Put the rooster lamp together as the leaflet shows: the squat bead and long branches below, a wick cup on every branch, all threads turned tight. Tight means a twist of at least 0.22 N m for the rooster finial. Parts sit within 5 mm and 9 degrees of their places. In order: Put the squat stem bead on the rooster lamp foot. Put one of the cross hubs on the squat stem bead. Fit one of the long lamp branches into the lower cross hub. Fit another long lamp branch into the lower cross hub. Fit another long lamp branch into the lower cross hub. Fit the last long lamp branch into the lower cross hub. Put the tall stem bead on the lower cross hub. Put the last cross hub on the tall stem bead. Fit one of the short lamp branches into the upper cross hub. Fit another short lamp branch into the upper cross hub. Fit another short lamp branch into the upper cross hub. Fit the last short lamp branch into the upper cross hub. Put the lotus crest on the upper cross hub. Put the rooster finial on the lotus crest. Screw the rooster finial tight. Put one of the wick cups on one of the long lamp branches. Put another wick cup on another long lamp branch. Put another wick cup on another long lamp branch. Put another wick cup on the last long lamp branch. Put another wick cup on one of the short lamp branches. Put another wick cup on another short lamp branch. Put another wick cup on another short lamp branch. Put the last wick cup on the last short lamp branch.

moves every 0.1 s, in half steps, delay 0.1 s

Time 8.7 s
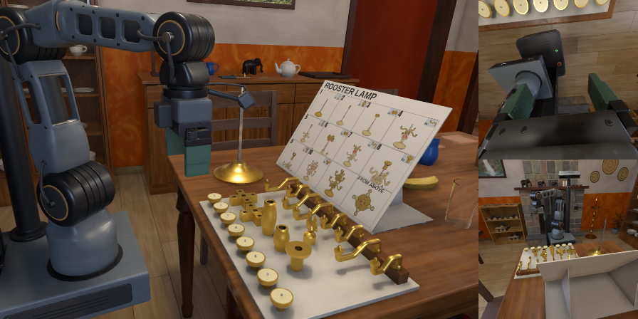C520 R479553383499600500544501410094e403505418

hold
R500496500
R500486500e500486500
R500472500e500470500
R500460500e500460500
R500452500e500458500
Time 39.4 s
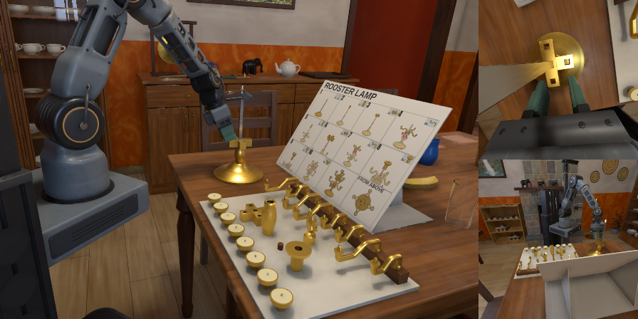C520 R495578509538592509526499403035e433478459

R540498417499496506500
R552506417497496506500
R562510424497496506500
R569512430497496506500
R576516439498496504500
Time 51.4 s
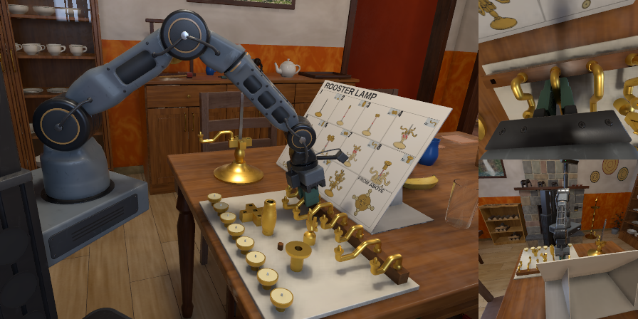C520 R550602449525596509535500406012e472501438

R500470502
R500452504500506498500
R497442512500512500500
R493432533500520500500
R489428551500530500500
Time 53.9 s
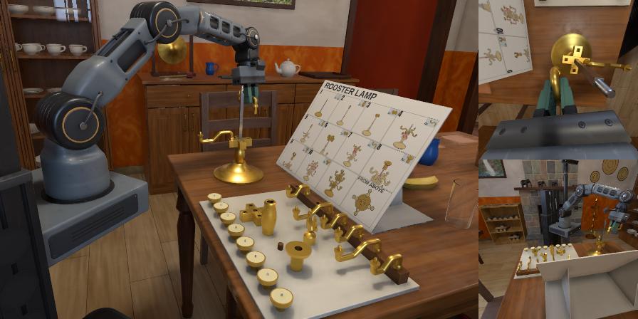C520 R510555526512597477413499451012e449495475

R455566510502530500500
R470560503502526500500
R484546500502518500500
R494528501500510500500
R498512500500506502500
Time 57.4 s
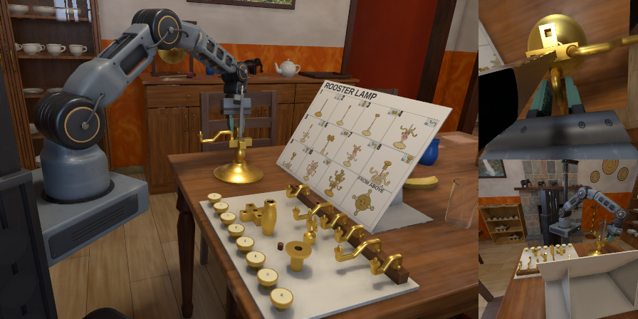C520 R501578528506597475403500475026e448499479

R501448510500492500500
R515438508500484500504
R540432500500474500500
R563438488500468500500
R577454473498466500500
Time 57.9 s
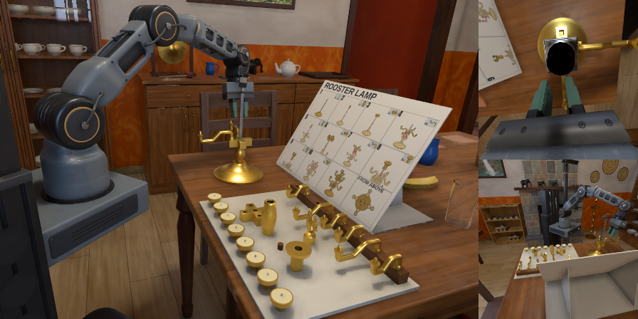C520 R507562529510597477408500460026e449497477

R582472460498464500500
R581486448500464500500
R575496435500466500500
R563506426500464498500
R552516419498464498500
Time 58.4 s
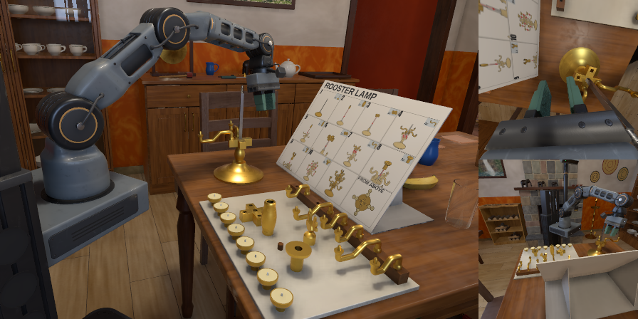C520 R528557515516597481427499432030e456497470

R544522416498464498500
R538526413500464500500
R533526413500466500500
R529528412500466498500
R527532412498464498500
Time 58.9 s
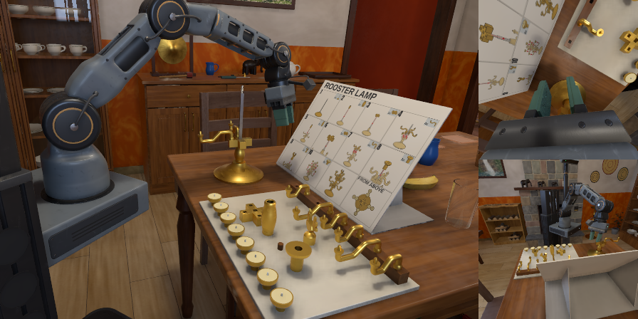C520 R539564491522597488454499411030e457491457

R525534412498464500500
R525536412500464500500
R525536412500466500500
R522536414500466500500
R522538416500464500500
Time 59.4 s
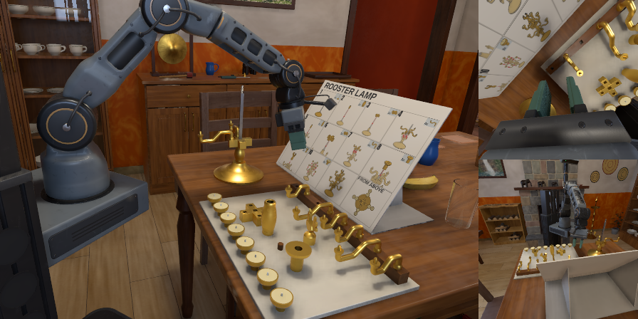C520 R545573469526597495483500401030e459489448

R522540416498464498500
R522544416498464498500
R522546418500464500500
R523544426500468500500
R520544438500472498500
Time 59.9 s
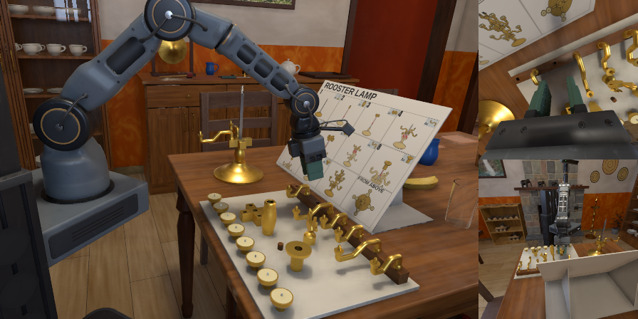C520 R552586444526596505520500402030e467495435

R514538457500476498500
R508528477500484500500
R503516490498492500500
R500508496
R500502500
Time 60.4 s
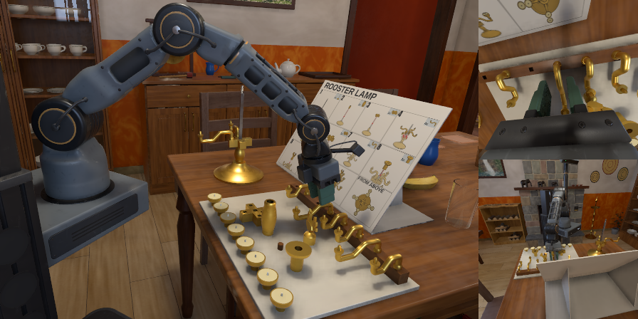C520 R554593436525596509535500406030e471499432

hold
hold
hold
R500510500
R502522502
R504534502
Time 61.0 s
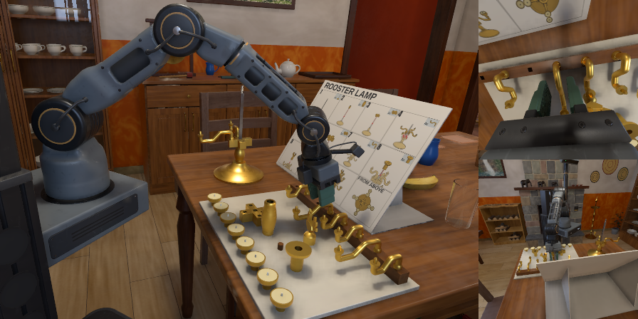C520 R554594436525596509535500406030e471500432

R504536502
R502528500
R502516500500500500470
R500508500
R500504500
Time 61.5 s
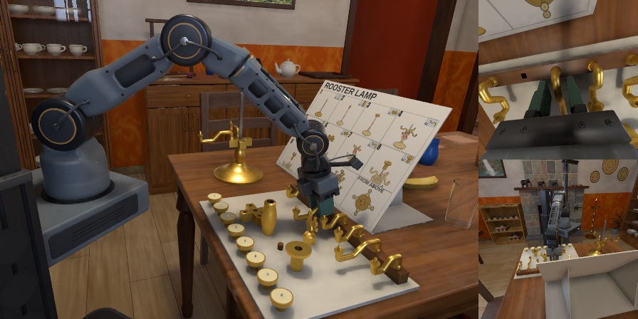C520 R555602436525596509535500406030e474504432

R500502500
hold
hold
hold
hold
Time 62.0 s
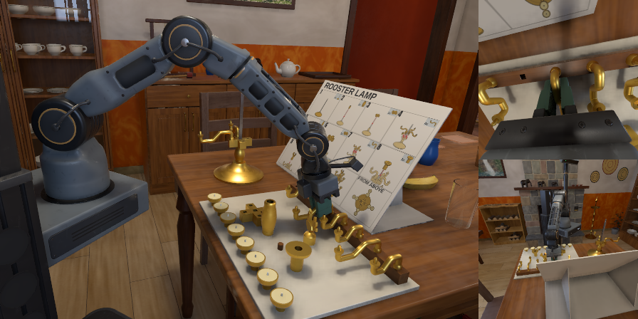C520 R555603436525596509535500406012e475504432

hold
R500484500
R500468500
R498452504500494500500
R493446509500488500500
R479446526500476500500
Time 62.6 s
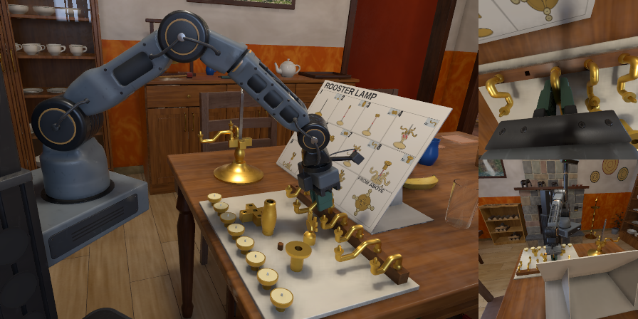C520 R555597437525596509537500407012e473501432

R468448541500468500500
R461456552500464502500
R456464556500462502500
R454470558500462502500
R454474560500464502500
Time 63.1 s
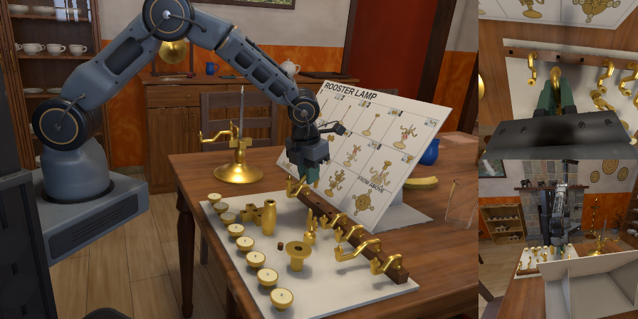C520 R545583450520596517565500424011e462490437

R454478562500464502500
R454480562500464500500
R454482562500462500500
R454484564498462500500
R456486564498464502500
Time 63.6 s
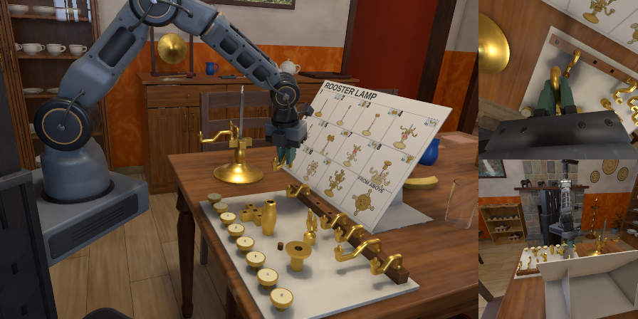C520 R532578467513597522587500451011e455485442

R456484564500464502500
R456486562500464502500
R456484562500464500500
R458482562500464500500
R458478562500462502500
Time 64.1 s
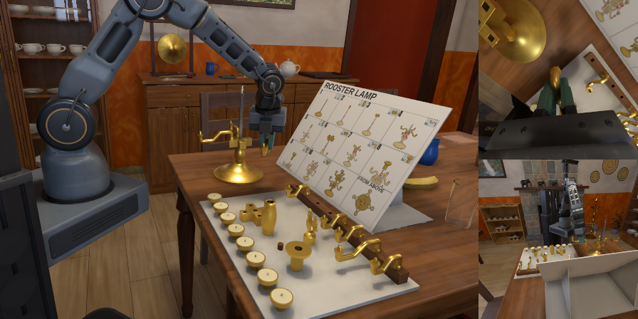C520 R521574482505597524598500481011e450482446

R458476560500462502500
R458476556500464500500
R461484550500468500500
R466496541500474502500
R479508526500482500500
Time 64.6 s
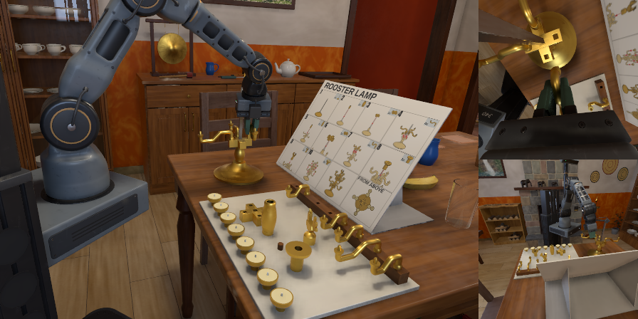C520 R510569498496597524599500515011e446481451

R491514511500488500500
R496510502
hold
R500498500
hold
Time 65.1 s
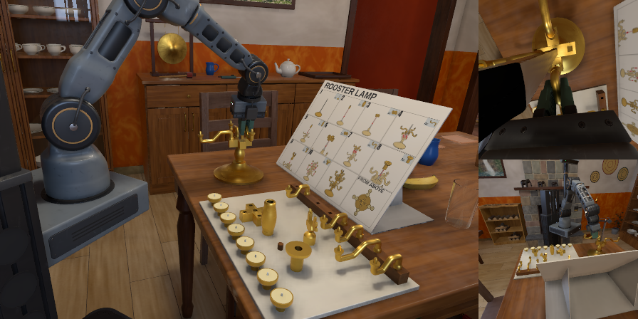C520 R507571502493597523597501525011e446482453

hold
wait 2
R500502500500498500500
R500504500
R502506500
R500508500
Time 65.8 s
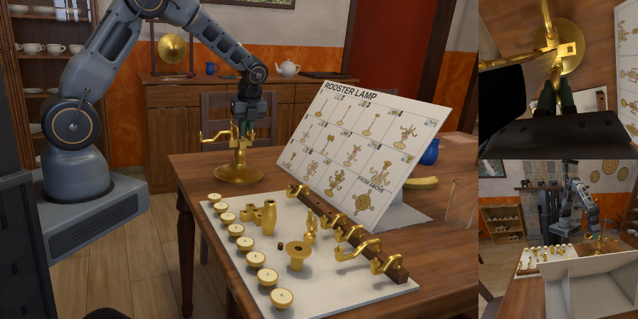C520 R507572502493597523597501526011e446482454

R500508500
R500510500
R500512500
R500514500
R500514500
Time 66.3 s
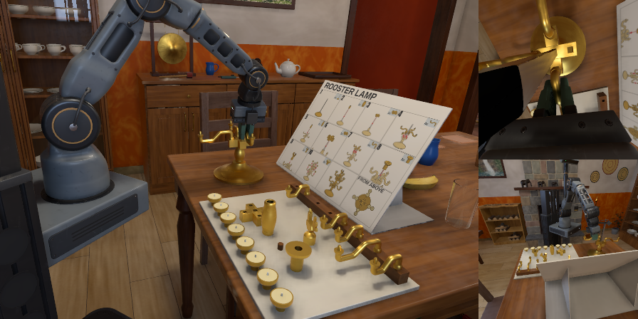C520 R507575502493597524597501526011e448483454

R500516500
R500516500
R500514500
R500510500
hold
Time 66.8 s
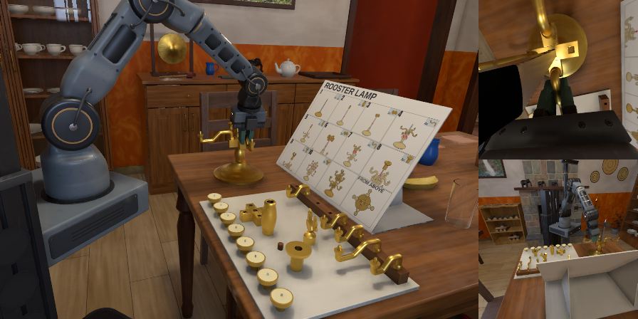C520 R507579502493597524597500526011e449484455

hold
hold
R498502500500500502514
hold
hold
R500502500
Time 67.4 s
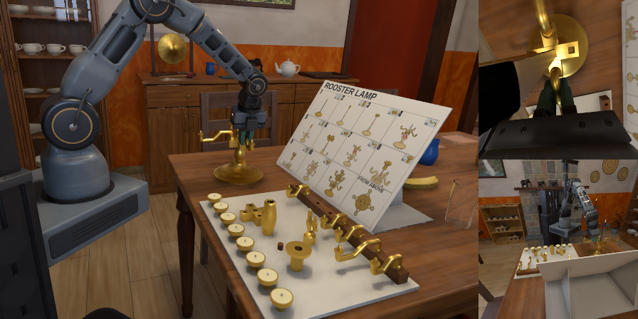C520 R507579502493597524597501526011e449484455

hold
hold
R500492498
R502480496
R505464488500502500500
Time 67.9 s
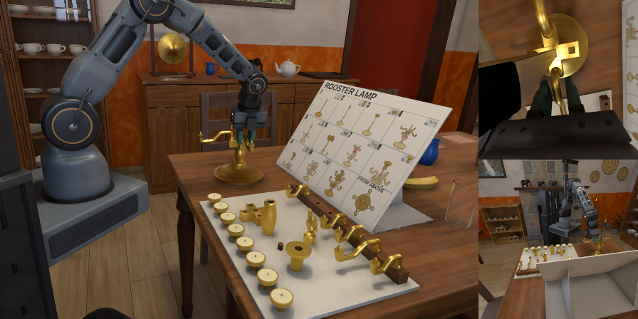C520 R507578502492597524597501526025e449484455

R508452483500508500500
R517450466502516500504
R532460441502524500500
R544476422504530500500
R548490416504534500500
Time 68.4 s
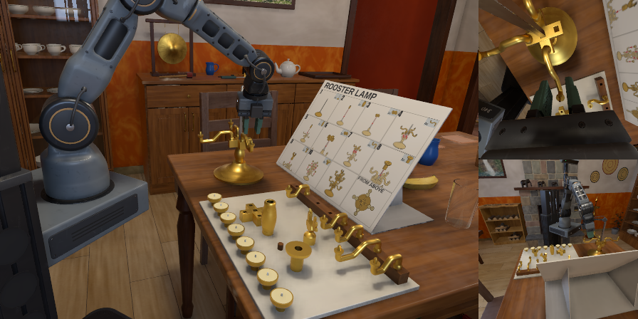C520 R514567489497596527600501508025e446480447

R550502414504534500500
R553510413502534498500
R553516413502534498500
R552518415504534498500
R552520415504534498500
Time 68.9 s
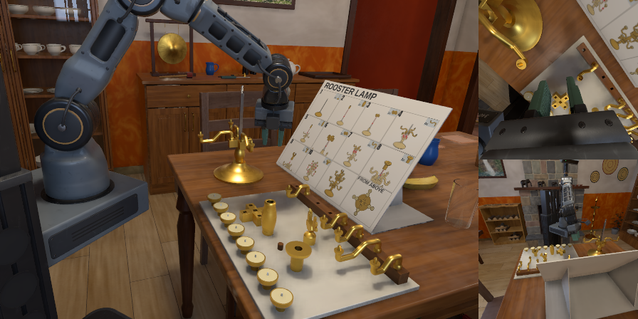C520 R528569465507595530597501475029e451482439

R550522414502534498500
R550522414502534498500
R552524415502534498500
R552526415502534498500
R550528416502534496500
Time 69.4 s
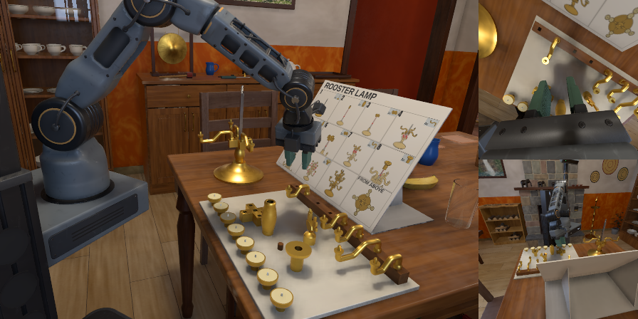C520 R541575444516594529586501448029e458486432

R550528416502534496500
R552528415502534496500
R552530415502534496500
R550530416500534496500
R550532416500534496500
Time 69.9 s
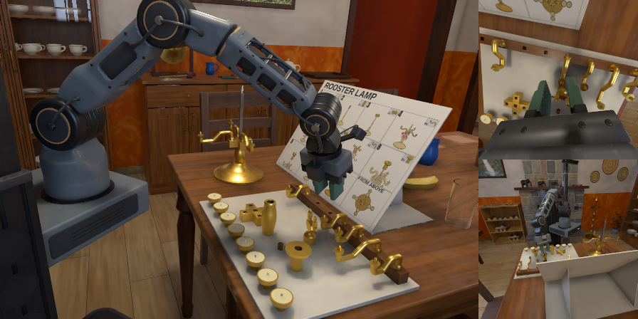C520 R555583420528593524565501424029e467495422

R550534416502534496500
R548534422502532496500
R543532434500528496500
R531526453498522496500
R519520472498514498500
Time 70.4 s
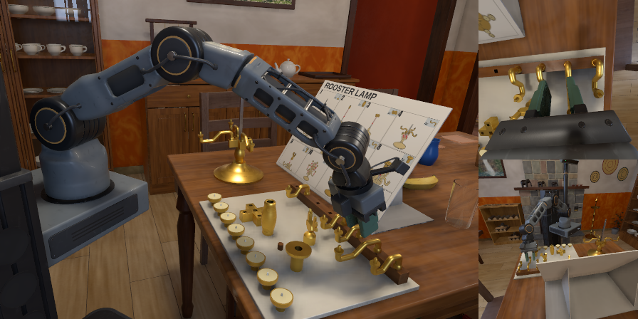C520 R568593399537592515538500408029e476511413

R509514487500508498500
hold
hold
hold
hold
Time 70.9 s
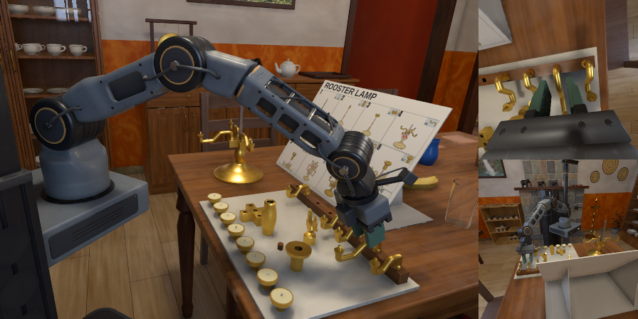C520 R569594397538591514535500406029e477513412

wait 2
R502510500
R502522502500500502500
R504532502
R504536502
R502528500
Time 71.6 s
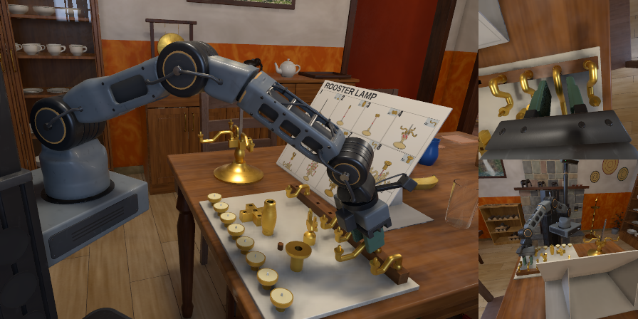C520 R570599397537592514535500406029e478516412

R502518500500500500470
hold
R500504500
hold
hold
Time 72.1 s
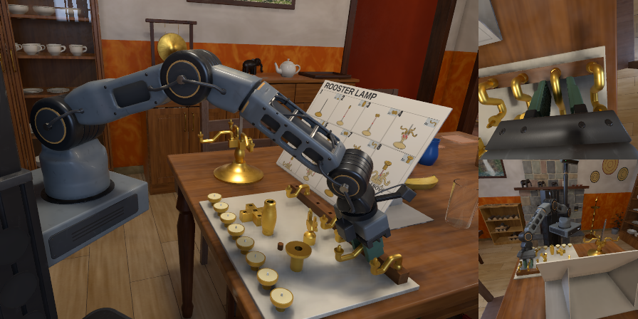C520 R570603397537592514535500406029e479519412

hold
hold
hold
hold
R500484500
R500468500
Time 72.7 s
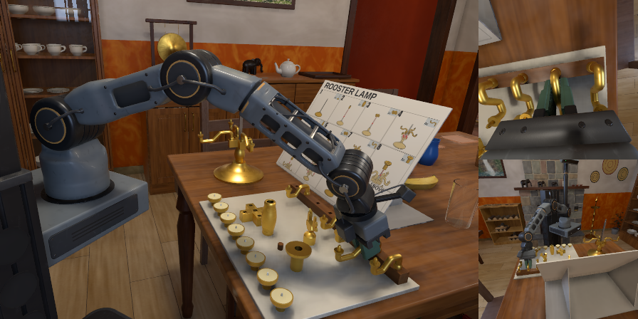C520 R570603397537592514535500406011e479519412

R500454504500494498500
R497450508500486500500
R492450521500476500500
R485454535500468500500
R480464544500464500500
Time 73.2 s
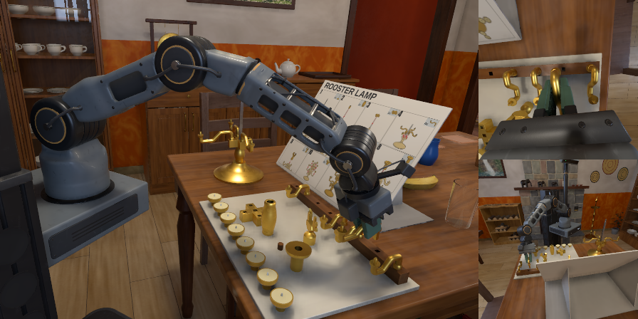C520 R569590402534592520550500414011e476511413

R479470550500462500500
R477474552500462502500
R477478554500464502500
R477482554500464500500
R477480556500462500500
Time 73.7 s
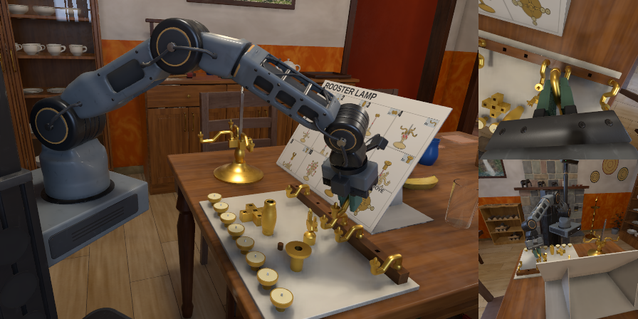C520 R563584415526592530575500434011e474506417

R475482556500462502500
R475484554500464502500
R475486554500464500500
R475484556500464500500
R475484556500464502500
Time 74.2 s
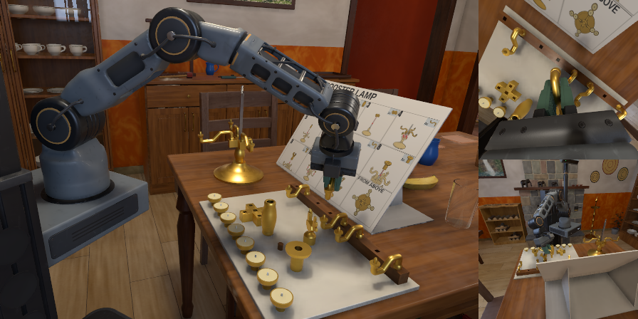C520 R556579430514592537593500464011e472502422

R477484554500462500500
R477484554500462500500
R475486554500464500500
R475486554500464500500
R475486554500464502500
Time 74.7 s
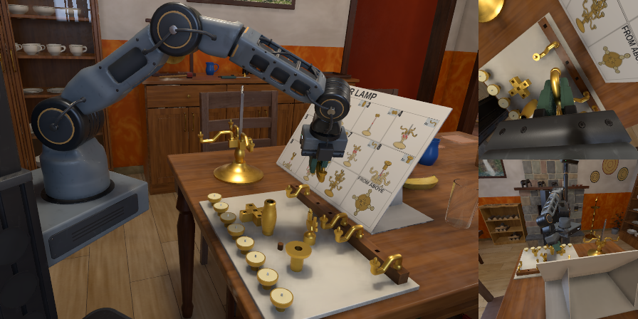C520 R549575447499592539600500503011e470499430

R475486554500464502500
R477488554500462500500
R477486554500462500500
R475488554500464500500
R475488554500464500500
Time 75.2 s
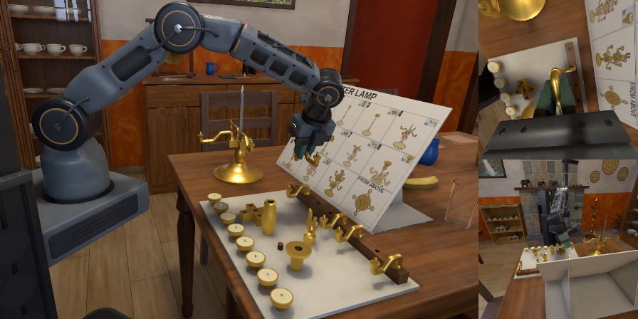C520 R543572460486592537594501534011e470498436

R475488554500464500500
R477488552498464500500
R475488552500464500500
R475488554500462500500
R477488554500462500500
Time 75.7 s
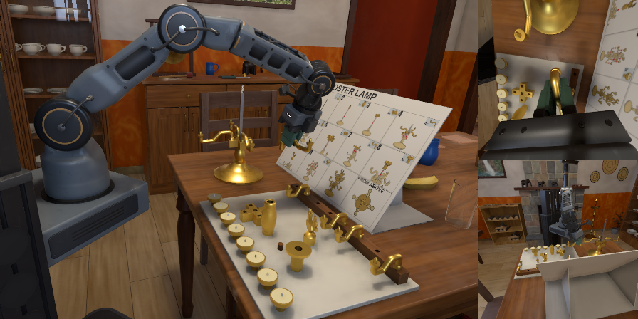C520 R536569475474592529576501564011e469498443

R477490554500464500500
R477490552500464500500
R475490552500464500500
R477492552500464500500
R477492552500464500500
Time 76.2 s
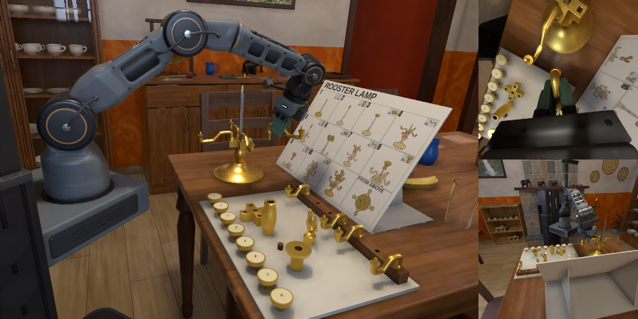C520 R529566489466592518549501587011e469501452

R477494554500464500500
R477494554500464498500
R477496552500464498500
R477498552500464500500
R477502552500464500500
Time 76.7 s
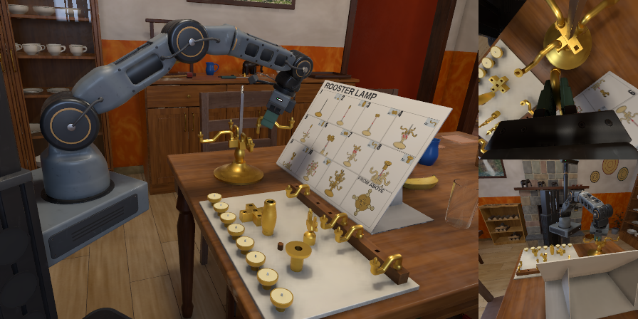C520 R522565505462592504513501599011e468506464

R477506552500464500500
R479510550500464500500
R484518541500468500500
R487522529500474500500
R492520515502482500500
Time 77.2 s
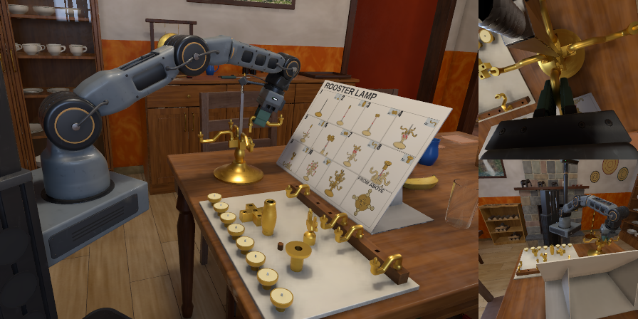C520 R517569517462592492481501598011e467515473

R495516508502488500500
R498508504500492500500
R500502502
hold
hold
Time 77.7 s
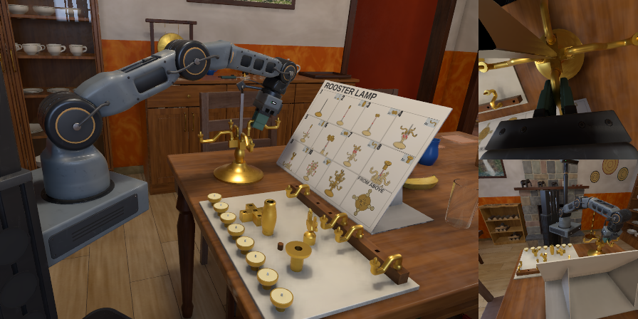C520 R517572519463592490475500597011e467516474

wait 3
R500502498
R500504498
R500506498
R500508500
R500508500500500498500
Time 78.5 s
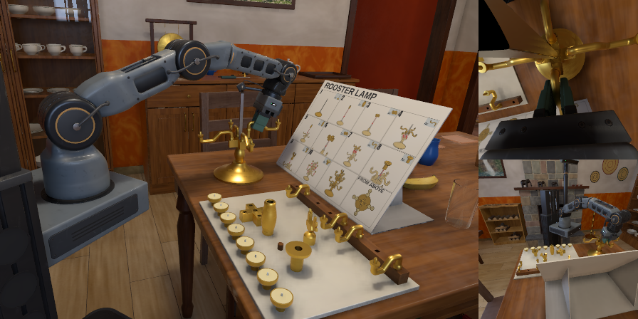C520 R517573518463592490475500597011e467516474

R500510500
R500510500
R500512500
R500516500
R500518500
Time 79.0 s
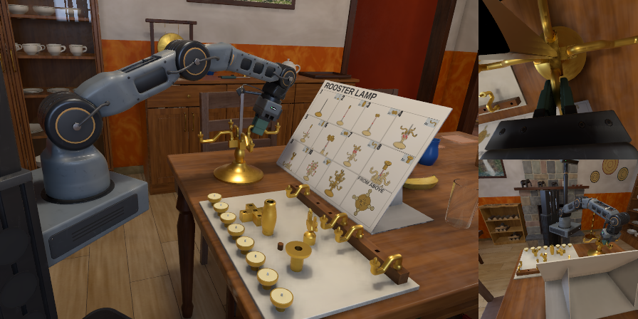C520 R517576518464593490475500597011e467516474

R500516500
R500514500
hold
hold
hold
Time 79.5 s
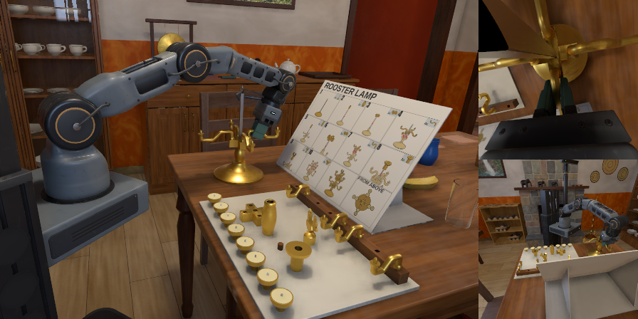C520 R517580518463593490475500597011e468518475

R500502500500500500514
hold
hold
R498502500
hold
hold
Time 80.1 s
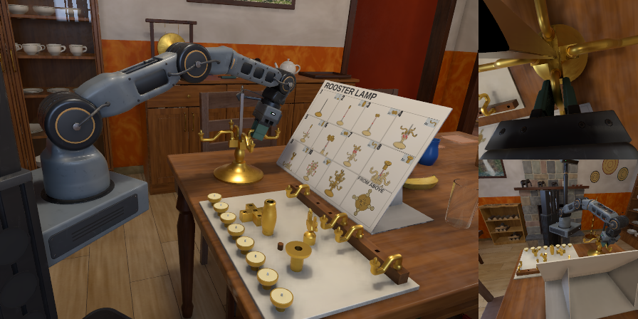C520 R517580518463592490475500597022e468518475

hold
hold
R504492500
R508478503
R514464501500504500500
R518452498500510502500
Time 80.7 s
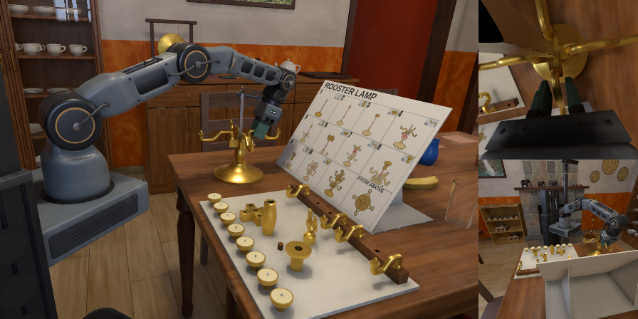C520 R518577519463593490475500597025e468519475

R516448479500520504527
R510454455499528506500
R504464434501534508500
R499480424501536508500
R494494421499536508500
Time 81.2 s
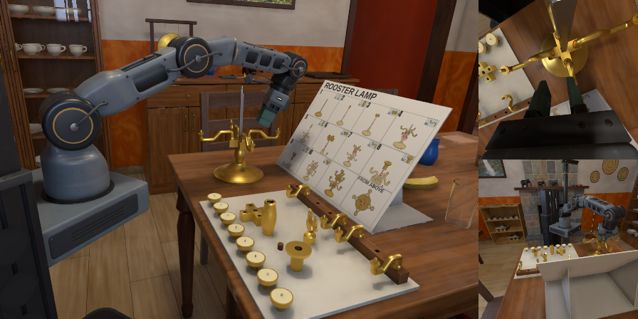C520 R521565508458591500499499600039e469508465

R490502421499536508500
R490508421501536506500
R490512421501536506500
R490514421501536508500
R492516421503536508500
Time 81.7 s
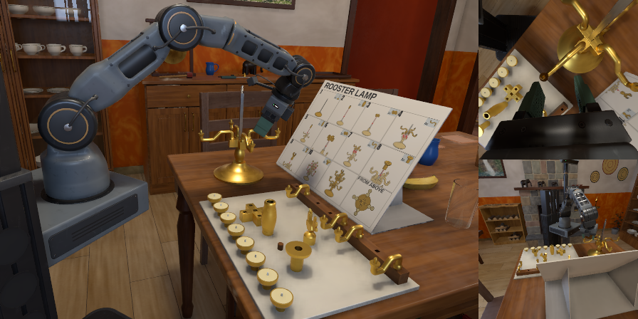C520 R518567486454587516534500594052e465495450

R494516421503534506500
R496518421503534506500
R498518421503536506500
R500518422503536506500
R502516422504536504500
